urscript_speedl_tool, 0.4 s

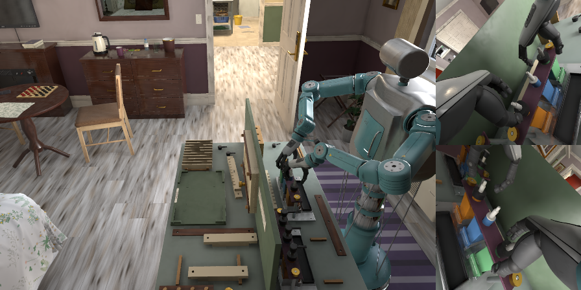R 340 912 1232, 0 100 0, -87 0 -50, 70, tips 15 4 125, 21 89 126, 4 90 126. L 338 870 1066, 0 100 1, 87 0 -49, 50, tips 15 -14 124, 21 -79 126, 4 -79 125. Base. Camera 1050, -1 54 84, 100 2 0

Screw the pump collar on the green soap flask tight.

speedl(in_tool([0.000, 0.000, 0.000, 0.00, 0.00, 0.00]), a=5) # right
rq_move(105) # right
set_thumb([0.000, 0.012, 0.000]) # right
set_index([0.000, -0.013, 0.000]) # right
set_middle([0.000, -0.016, 0.000]) # right
speedl(in_tool([0.000, 0.000, 0.000, 0.00, 0.00, 0.00]), a=5) # left
rq_move(121) # left
set_thumb([0.000, 0.000, 0.000]) # left
set_index([0.000, 0.000, 0.000]) # left
set_middle([0.000, 0.000, 0.000]) # left
set_base([0.000, 0.000, 0.000])
